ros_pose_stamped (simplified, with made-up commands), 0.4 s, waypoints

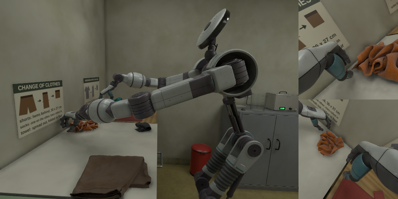R 870 -341 1006, -9 0 -100, 97 21 -9, 40, tips 21 28 153, 30 88 155, 6 88 154. L 1059 -35 889, 45 -17 -88, -82 31 -48, 32, tips 21 -32 153, 30 -84 155, 6 -85 155. Base. Camera 429 1073 1291, 5 -99 -16, -100 -5 2
right_pose: {position: {x: 0.8702, y: -0.3413, z: 1.0065}, orientation: {x: -0.629, y: -0.776, z: 0.029, w: 0.032}}
right_gripper: {position: 0.0401}
right_thumb: {thumb_x: 0.0214, thumb_y: 0.0277, thumb_z: 0.1527}
right_index: {index_x: 0.0298, index_y: 0.0879, index_z: 0.1546}
right_middle: {middle_x: 0.0059, middle_y: 0.0883, middle_z: 0.1544}
left_pose: {position: {x: 1.0585, y: -0.0349, z: 0.8891}, orientation: {x: -0.551, y: 0.797, z: -0.202, w: 0.142}}
left_gripper: {position: 0.0321}
left_thumb: {thumb_x: 0.0213, thumb_y: -0.0319, thumb_z: 0.1532}
left_index: {index_x: 0.0296, index_y: -0.0843, index_z: 0.1548}
left_middle: {middle_x: 0.0060, middle_y: -0.0846, middle_z: 0.1547}
base: {forward: 0.0000, left: 0.0000, turn_left: 0.000}

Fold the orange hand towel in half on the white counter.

right_pose: {position: {x: 0.8696, y: -0.3412, z: 1.0063}, orientation: {x: -0.629, y: -0.776, z: 0.029, w: 0.032}}
right_gripper: {position: 0.0390}
right_thumb: {thumb_x: 0.0215, thumb_y: 0.0274, thumb_z: 0.1527}
right_index: {index_x: 0.0298, index_y: 0.0886, index_z: 0.1548}
right_middle: {middle_x: 0.0059, middle_y: 0.0877, middle_z: 0.1543}
left_pose: {position: {x: 1.0605, y: -0.0466, z: 0.8780}, orientation: {x: -0.552, y: 0.797, z: -0.201, w: 0.141}}
left_thumb: {thumb_x: 0.0216, thumb_y: -0.0318, thumb_z: 0.1535}
left_index: {index_x: 0.0296, index_y: -0.0845, index_z: 0.1548}
left_middle: {middle_x: 0.0060, middle_y: -0.0847, middle_z: 0.1547}
base: {forward: 0.0000, left: 0.0001, turn_left: 0.000}
